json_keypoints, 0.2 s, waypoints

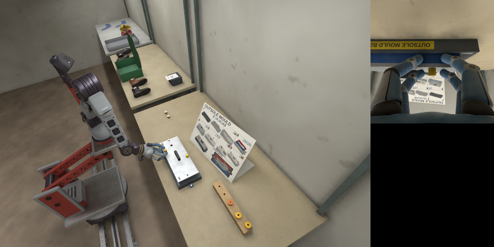R 617 -357 64, 76 -2 -65, 0 100 -3, 35, tips 18 -26 146, 18 26 147, -18 24 147, -18 -25 147. Base. Camera 536 -1144 1035, 23 68 -69, 90 -41 -11
{"arm": {"points": [526.5, -353.8, 142.2, 617.3, -384.3, 64.9, 617.5, -329.0, 63.0], "thumb": [18.4, -25.7, 146.3], "index": [18.4, 25.6, 146.5], "middle": [-18.4, 24.2, 146.6], "ring": [-18.4, -24.9, 146.6]}, "base": [0.0, 0.0, 0.000]}

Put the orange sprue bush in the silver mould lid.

{"arm": {"points": [526.5, -353.8, 155.2, 617.4, -384.2, 77.9, 617.5, -329.1, 76.0], "thumb": [18.4, -25.4, 146.3], "index": [18.4, 25.3, 146.5], "middle": [-18.4, 25.4, 146.5], "ring": [-18.4, -25.1, 146.7]}, "base": [0.0, -0.2, 0.000]}
